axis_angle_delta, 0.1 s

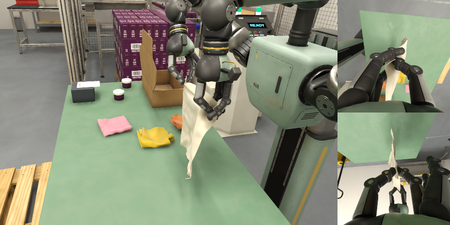R 444 -24 296, 2 54 -84, -100 3 0, 0, tips 0 -3 144, 23 78 145, 0 9 149, -23 78 145. L 444 196 293, -1 14 -99, 100 -1 -1, 0, tips 0 -1 142, 23 14 139, 0 -12 150, -23 12 141. Base. Camera 708 689 587, -26 -84 -48, -96 27 4

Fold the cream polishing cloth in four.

right position: -0.1 0.0 -0.1; rotation: -0.82 0.54 -0.20 0.2; thumb: 0.0 2.5 -1.6; index: 0.0 0.0 0.0; middle: 0.0 -4.5 -3.4; ring: 0.0 0.0 0.0
left position: 0.0 0.2 -0.1; rotation: 0.98 0.21 0.00 0.5; thumb: 0.0 -1.9 -1.4; index: 0.0 0.1 0.0; middle: 0.0 2.5 -1.1; ring: 0.0 0.2 -0.1
base: 0.0 0.0 0.0
